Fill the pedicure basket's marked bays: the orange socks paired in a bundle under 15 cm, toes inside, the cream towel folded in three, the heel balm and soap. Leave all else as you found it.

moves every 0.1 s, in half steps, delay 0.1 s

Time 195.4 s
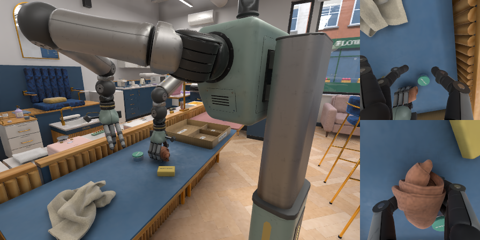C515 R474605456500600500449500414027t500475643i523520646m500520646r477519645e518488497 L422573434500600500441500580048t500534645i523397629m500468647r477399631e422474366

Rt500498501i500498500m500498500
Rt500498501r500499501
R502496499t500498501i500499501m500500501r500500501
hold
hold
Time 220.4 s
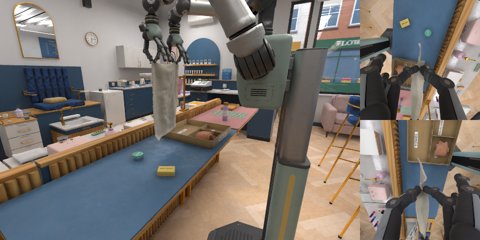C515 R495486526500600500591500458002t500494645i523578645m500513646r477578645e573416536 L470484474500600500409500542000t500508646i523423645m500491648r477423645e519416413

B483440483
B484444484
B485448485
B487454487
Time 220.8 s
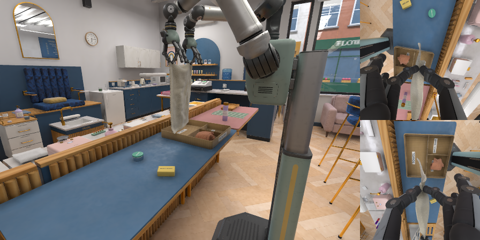C515 R519486555500600500588500453001t500494645i523578645m500513646r477578645e600416563 L492484505500600500412500547000t500508646i523423645m500491648r477423645e539416444

B489460489
B491467491
B492473492
B495481494
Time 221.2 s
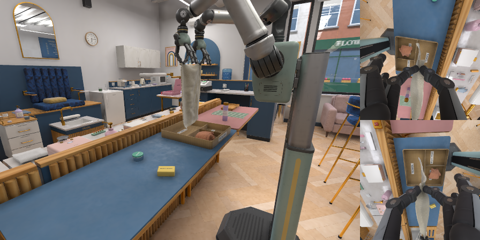C515 R534486571499600500587500450001t500494645i523578645m500513646r477578645e614416575 L505484521500600500413500550000t500508646i523423645m500491648r477423645e548416458

B497488497
hold
hold
hold
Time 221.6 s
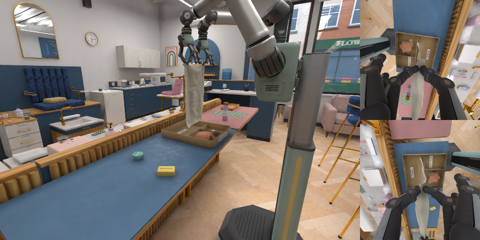C515 R538486575499600500586500449001t500494645i523578645m500513646r477578645e617416577 L509484526500600500414500551000t500508646i523423645m500491648r477423645e551416461

hold
hold
hold
hold
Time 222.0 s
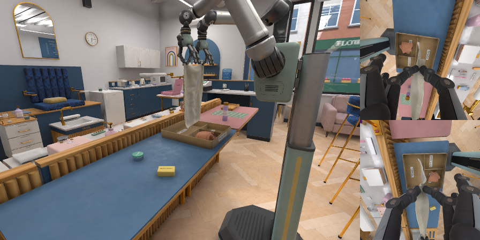C515 R537486574500600500586500449001t500494645i523578645m500513646r477578645e617416577 L508485525500600500414500551000t500508646i523423645m500491648r477423645e550416460

hold
hold
hold
hold
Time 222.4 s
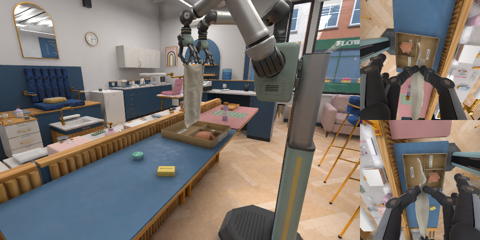C515 R537486574500600500586500449001t500494645i523578645m500513646r477578645e617416577 L508484525500600500414500551000t500508646i523423645m500491648r477423645e551416460

hold
hold
hold
hold
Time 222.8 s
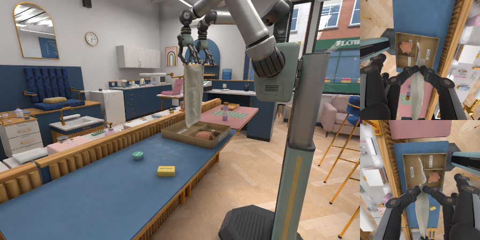C515 R537486574500600500586500449001t500494645i523578645m500513646r477578645e617416577 L508484525500600500414500551000t500508646i523423645m500491648r477423645e551416460

hold
hold
hold
hold
hold
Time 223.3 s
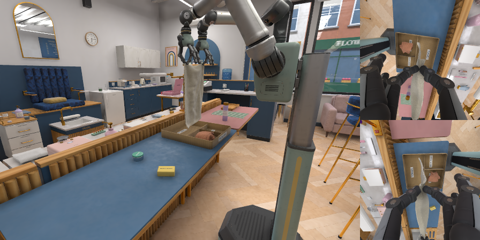C515 R537486574500600500586500449001t500494645i523578645m500513646r477578645e617416577 L508484525500600500414500551000t500508646i523423645m500491648r477423645e551416460

hold
hold
hold
hold
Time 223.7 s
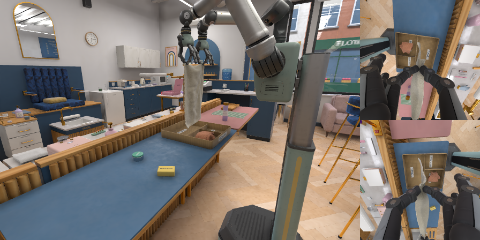C515 R537486574500600500586500449001t500494645i523578645m500513646r477578645e617416577 L508484525500600500414500551000t500508646i523423645m500491648r477423645e551416460

hold
R513514501500502500500 L514512503500502500500
R525532503500504500500 L525528507500506500500
R531552502500506500500 L522550510501506502500
R528570504 L511566511
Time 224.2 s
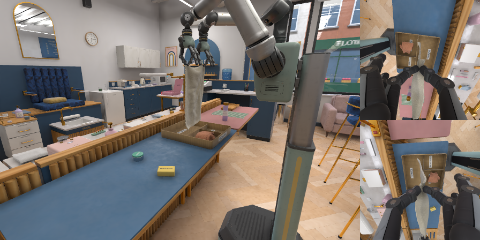C515 R539489574500600500586500448001t500494645i523578645m500513646r477578645e618417581 L510488526500600500415500552000t500508646i523423645m500491648r477423645e549417459

R503576512502502504500 L487568516504502505500
R474572522503502507500 L464564524506502508500
R455562527506502508500 L453556528506500510500
R448554530506500510500 L448550532506500510500
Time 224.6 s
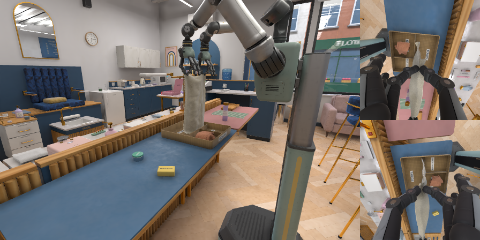C515 R540505577497600501584503446001t500494645i523578645m500513646r477578645e617423592 L508502530496600502416496554000t500508646i523423645m500491648r477423645e540423458

R448550532507500512500 L450548532508500510500
R449552534506500510500e463528505 L452550531508500510500e461544525
R449554534506500510500e458534504 L454552530506500508500e462546529
R447556533506500508500e454548515 L452554531506500508500e467544535
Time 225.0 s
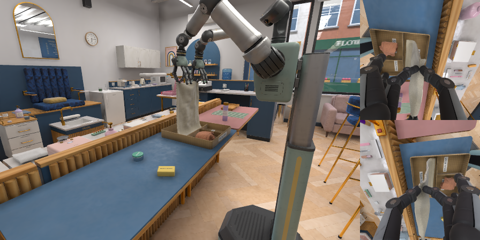C515 R526519586490599507584512447001t500494645i523578645m500513646r477578645e607431595 L494515538489599507416487553000t500508646i523423645m500491648r477423645e531432464

R447556533504500509500e453554517 L450554532506500508500e466550534
R447556535504500509500e456556514 L450554532506500508500e466554534
R453552533506500508500e458556513 L454552530503500507500e475548534
R456550529506500508500 L460548528505500507500
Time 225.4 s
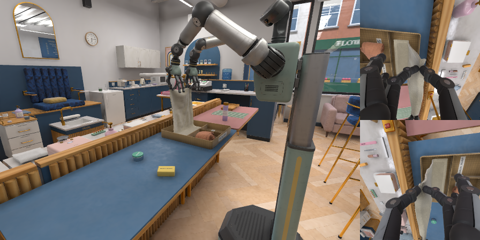C515 R514532594484598510583519447001t500494645i523578645m500513646r477578645e598443598 L483527545484598510417481552000t500508646i523423645m500491648r477423645e525443471

R462542524505500507500 L466540523505502507500e481542527
R474532515502500506500e474538500 L476530514502500506500e482542520
R503516497500500500500e490528513 L503518497500500500500e487526505
R535506479498500496500 L535508479498500494500
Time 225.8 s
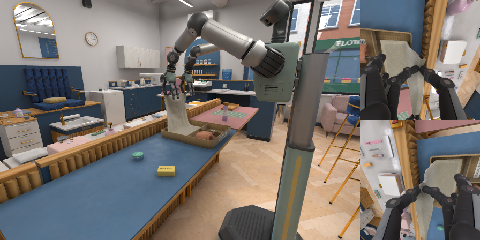C515 R506540598481597512582523448001t500494645i523578645m500513646r477578645e594450600 L476536550481597512418477552000t500508646i523423645m500491648r477423645e521449474

R559506465494500492500 L556510463494500492500
R570516455491500489500 L568520456494500490500
R568530456493500488500 L567534457493500488500
R564546460493500488500 L561546459492500486500
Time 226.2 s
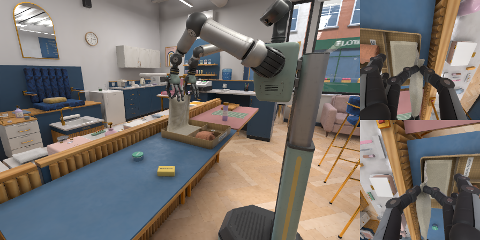C515 R519543590487599508583515447001t500494645i523578645m500513646r477578645e598450605 L488540542487599508417484553000t500508646i523423645m500491648r477423645e519449467

R560552462493500488500 L558552463493500488500
R560554462494500490500 L558554463494500492500
R560554462495500493500 L560552462495500493500e488520486
R562554461496500495500 L560552462e490518487
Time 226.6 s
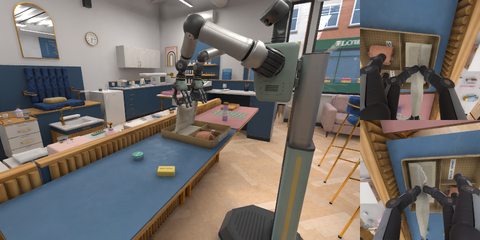C515 R532555582495600503584506446001t500494645i523578645m500513646r477578645e599455609 L500552534495600503416494554000t500508646i523423645m500491648r477423645e516454463

R562554461497500497500 L560552462498500496500
R561556464498502496500e496526510 L559554465498500494500
R555552466498500494500e492524506 L555550466
R551548466496500495500e492526506 L552548468498500496500
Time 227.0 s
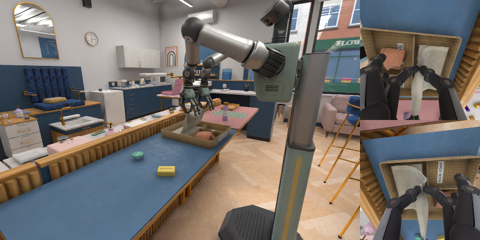C515 R545567574497600502584503446001t500494645i523578645m500513646r477578645e599460612 L513563526498600501416497553000t500508646i523423645m500491648r477423645e513458459

R546544470497500497500 L546542470498500496500
R535534479 L533532480
R504516500499500498500 L502518499499502498500
R472502520 L471510519
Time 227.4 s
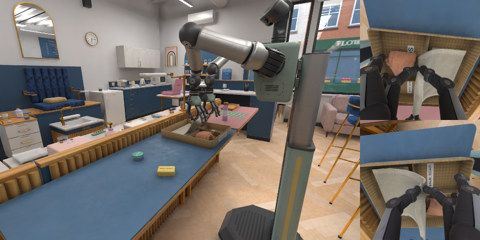C515 R553576569499600500584500446001t500494645i523578645m500513646r477578645e598465613 L521572521500600500416499554000t500508646i523423645m500491648r477423645e512463459

R446502536 L446512536
R433514543 L432518544
R432526544 L430528546498500501500
R435536542500500500500 L432538544498498501500
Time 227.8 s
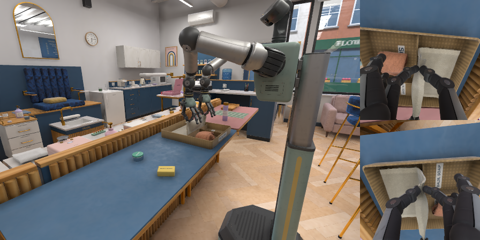C515 R540578577500600500584499446001t500494645i523578645m500513646r477578645e594468611 L508575529500600500416500554000t500508646i523423645m500491648r477423645e512467467

R442544537499500498500e462536470 L439548541499500498500
R445552534498500496500 L444554537498500496500e503562555
R450552532497500497500e462562470 L452554531498500494500e508568560
R455550527497500497500e467568473 L458552528496500495500e514568564
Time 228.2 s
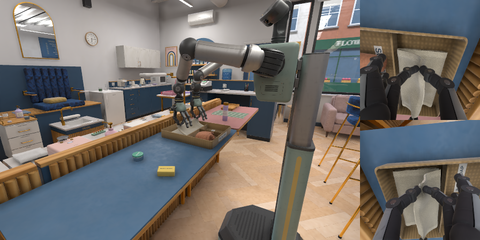C515 R527589585503600498584496446001t500494645i523578645m500513646r477578645e586478605 L494586538503600498416503554000t500508646i523423645m500491648r477423645e513479479

R468540522498500496500e471554471 L466542523497500497500e513562553
R480528515499500498500e478540472 L478530516499500498500
R490512506e488526486 L490514506
hold
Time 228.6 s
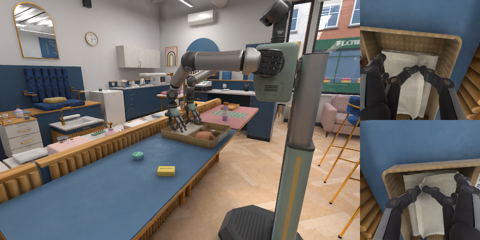C515 R520597589506600496584493446001t500494645i523578645m500513646r477578645e582487601 L487595543506600496416507554000t500507646i523423645m500491648r477423645e515488487

hold
hold
hold
hold
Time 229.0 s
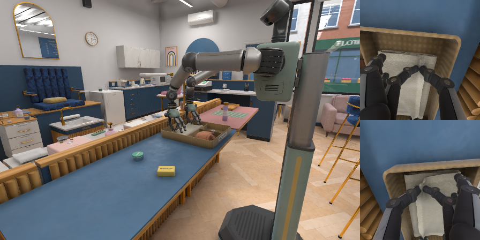C515 R520597589505600496584493446001t500494645i523578645m500513646r477578645e582487601 L487595543506600497416507554000t500507646i523423645m500491648r477423645e515488487

R500498500 L501498497
R500498500 L499498498
hold
hold
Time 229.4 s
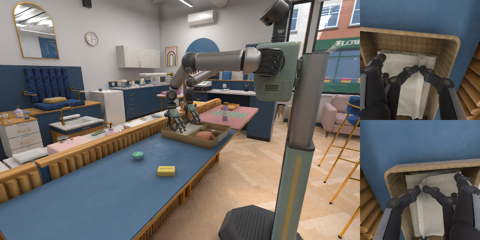C515 R520597589505600496584494446001t500494645i523578645m500513646r477578645e581487600 L486595543505600497416506554000t500507646i523423645m500491648r477423645e515488487

hold
R500498500t500511494i500502499m500481492r500502499 Lt500486493i500497499m500523488r500497499
R498496501501500502500t500500497i500512494m500492496r500511494 L501498497501500502500t500498497i500489494m500509494r500488494
R497496503502500504500t500486500i500518489m500505500r500517490 L499496498502500504500t500512499i500482490m500492498r500482490
R497496503502500504500t500482500i500516490m500510501r500519488 L500496500502500504500t500517499i500484490m500486499r500480487
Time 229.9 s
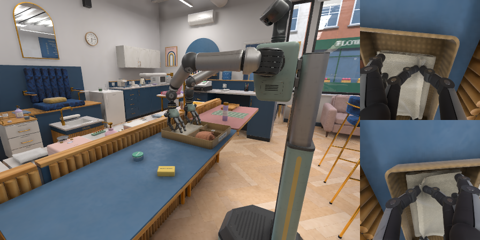C515 R519597590505600497584494446003t500492645i523584643m500513646r477583642e582487601 L486595543505600497416506554000t500508645i523417642m500491647r477416642e515488486

R496496502503500503500t500482500i500512491m500512501r500516489 L501496502502500504500t500518500i500487491m500484500r500485488
R496496502503500503500t500489500i500510492m500508501r500511492 L500496500503500503500t500511500i500490492m500489501r500493494
R499496503502500504500t500495500m500503500 L498496501503500503500t500505500m500496500r500496496
R499496503502500504500t500499500 L497498499502500504500t500501500r500497498
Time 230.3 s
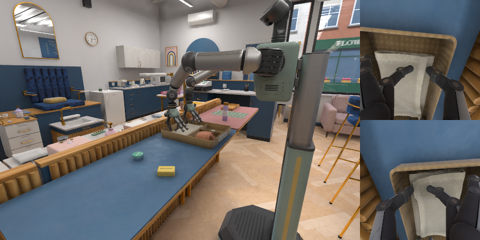C515 R518596591502600498584497446030t500475645i523600632m500523647r477602630e582486601 L486595543502600499416503554030t500524645i523400632m500476647r477402633e514487485

R496494502502500504500 L500496500502500504500m500501500r500497498
R496492502502500504500 L500494500502500504500r500496496
R497484503 L498484501
R497470503 L498470501r500497497
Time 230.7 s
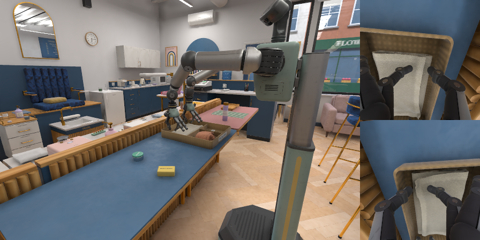C515 R517596591500600499584500446031t500475645i523602629m500523646r477603629e582486601 L485594544500600500416500554030t500525645i523398629m500477647r477399631e514487484

R497452503 L496452502
R497438503 L497440503
R499436503 L499436503
R500440500 L500440500
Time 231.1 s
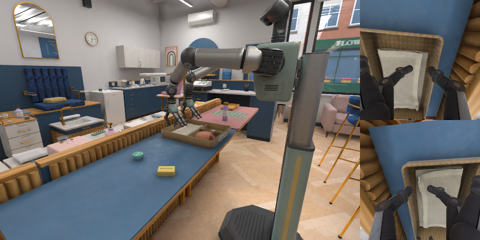C515 R515586592500600500584500446031t500475645i523602629m500523646r477603629e583480602 L484585544500600500416500554030t500525645i523398629m500477647r477400631e514481484

R500446500 L499448498
R502458499 L500458500
R504478498 L502476499
hold
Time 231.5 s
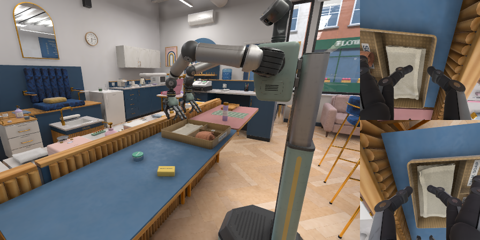C515 R515575593500600499584500446031t500475645i523602629m500523646r477603629e585474602 L483574545500600500416500554030t500525645i523398629m500477647r477400631e515475482

R502498499
hold
Lr500498498
Lt500507502i500503503m500493502r500502501
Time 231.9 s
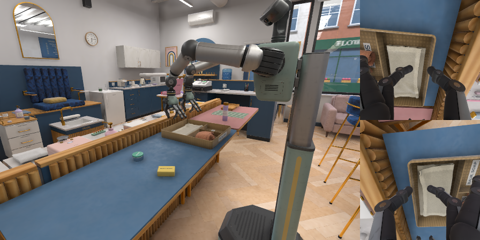C515 R515574593500600499584500446031t500475645i523602629m500523646r477603629e585473602 L483573545500600500416500554030t500525645i523398629m500477647r477400631e515474482

Lt500521505i500512509m500477504r500510507
Lt500541503i500522515m500459503r500518512
Lt500542499i500521513m500458498r500516509
Lt500535496i500518510m500472497r500510505
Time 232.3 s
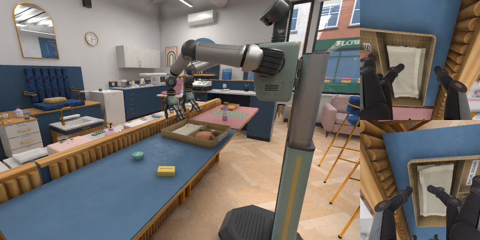C515 R515574593500600499584500446031t500475645i523602629m500523646r477603629e585473602 L483573545500600500416500554081t500549650i523412640m500449651r477415643e515474482

Lt500520495i500511505m500484496r500502500
Lr500498498
Lr500496497
R506498500t500498500m500502500 L501498493500498500500t500501499i500503500m500500499r500502498
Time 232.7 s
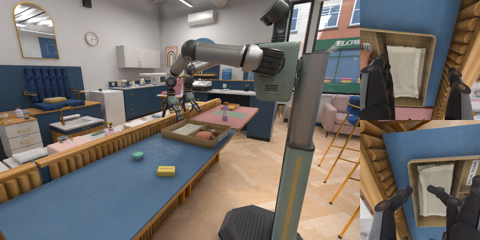C515 R515574593500600499584500446031t500475645i523602629m500523646r477603629e585473602 L483573545500600500416500554126t500574646i523426647m500427647r477426648e515474482

R524492512500506500500t500494500m500506500 L491498473500486500500t500497499i500505500m500504499r500505498
R548486526500512500500t500491500m500509500 L478498446501474502500t500493500i500508500m500508500r500509499
R574480543500518500500t500489500m500511500 L465500415501460502500t500490500i500510500m500510500r500509498
R595474556500522500500t500489500m500510500e579478569 L455502391500448500500t500490500i500511500m500510500r500509499
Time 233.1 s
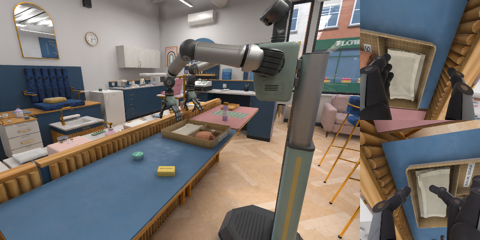C515 R524572598500600500580500440045t500468645i523602629m500531646r477603629e593471611 L478573534499600500407499538115t500568646i523434647m500435647r477435647e511475472

R603470561500524500500m500507500e589476567 L453502381500442500500t500491499i500511499m500511499r500509499
R603470561500524500500e593482561 L450500380500440500500t500493499i500511499m500511499r500510499
R595472556500522500500t500498500e586490551 L450500380500442500500t500494500i500511500m500511500r500510500
R588478550499520498500e579490539 L448504381498442501500t500494500i500505500m500505500r500505500
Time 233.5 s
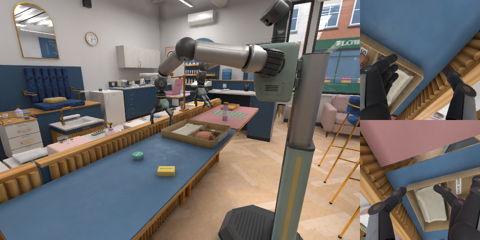C515 R543567610499600500569501428059t500461645i523602629m500537646r477603629e609467622 L469574512500600500400500500095t500560645i523446646m500446646r477445646e508476457

R569482541499516498500e561494527 L449504383498442501500t500493499i500504500m500504500r500505500
R549486529499512498500 L451504382500442500500t500494500i500501500m500501500r500501500
R528492514 L451508382501446502500t500499500i500504500m500504500r500504500
L451516382499452503500i500501500m500501500r500502500
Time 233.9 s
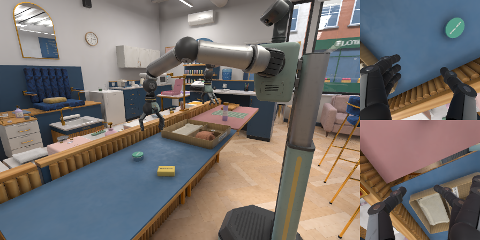C515 R557563618500600499561500421059t500461645i523602629m500537646r477603629e626465630 L456576483500600500412500453084t500554645i523451646m500451646r477450646e508480436

L457528397498468501500t500498500e502520478
L462538410500482500500i500501500m500501500r500501500e500524489
L472538434500492500500t500491500i500504500m500504500r500504500e498522501
L483530453t500498500i500499500m500499500r500500501e497520503
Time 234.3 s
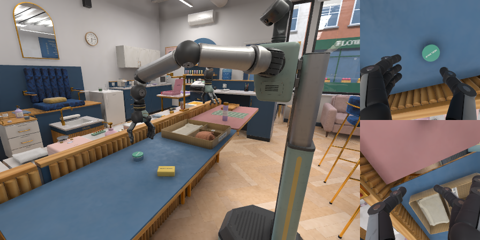C515 R557563617500600500561500421059t500461645i523602629m500537646r477603629e626465630 L447583464500600500421501438081t500552645i523453646m500453646r477453646e508484432

L494516474t500498500i500499500m500499500r500499500
L501502491
hold
hold
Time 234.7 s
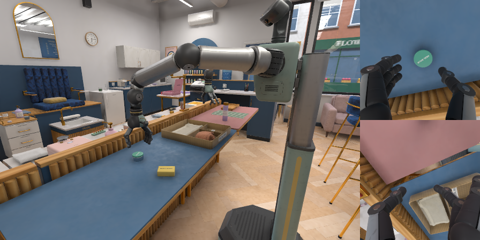C515 R557563617500600500561500421059t500461645i523602629m500537646r477603629e626465629 L445586460500600500421500439079t500550645i523453646m500453646r477452647e508486431

hold
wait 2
L505496502
hold
hold
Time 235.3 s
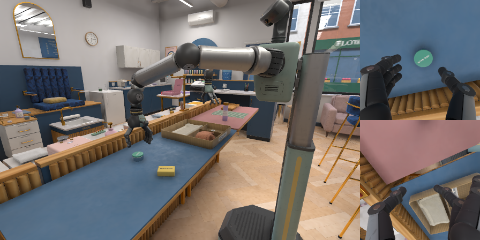C515 R557563618500600500561500421059t500461645i523602629m500537646r477603629e626465629 L446585461500600500421500439079t500550645i523453646m500452646r477452647e508486431

hold
L498514496
L497530493
L494546492
L494552492e495548524
